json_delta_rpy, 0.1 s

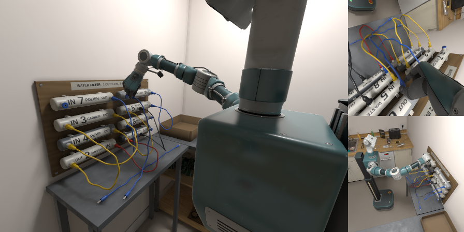R 722 -236 367, 60 -28 -75, -18 87 -46, 2, tips 18 34 125, 16 57 126, 7 45 62, -10 43 56, -22 42 51. Base. Camera 7 312 505, 58 -77 -27, -79 -61 5

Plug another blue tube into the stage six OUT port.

{"arm": {"position": {"x": 2.2, "y": 0.4, "z": 0.2}, "rotation": {"roll": 0.1, "pitch": 0.8, "yaw": 0.8}, "grip": 0.00}}
